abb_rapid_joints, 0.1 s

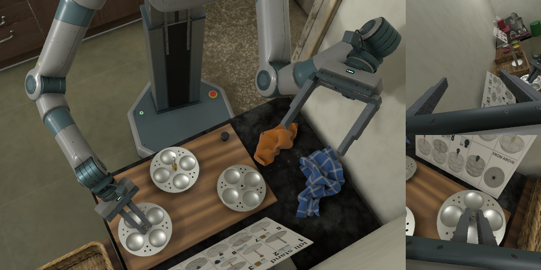R joints 14 38 -19 93 -125 54 -22, 665 -323 89, 57 38 -73, 56 -83 1, 17. L joints 56 -13 19 111 42 -113 127, 707 77 600, 56 -77 -29, -81 -44 -40, 128. Torso joints 884. Camera 973 -290 1355, -40 17 -90, 31 95 4
T_ROB_R: MoveAbsJ [14.4,38.4,-18.8,93.5,-125.2,53.9,-21.8], vmax, fine, tool0;
T_ROB_R: g_MoveTo 17.1;
T_ROB_L: MoveAbsJ [55.6,-12.7,19.1,110.8,41.6,-113.4,126.9], vmax, fine, tool0;
T_ROB_L: g_MoveTo 128.0;
Set_torso [884.2];

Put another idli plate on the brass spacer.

T_ROB_R: MoveAbsJ [12.9,41.9,-18.2,105.3,-123.4,59.6,-17.4], vmax, fine, tool0;
T_ROB_R: g_MoveTo 0.2;
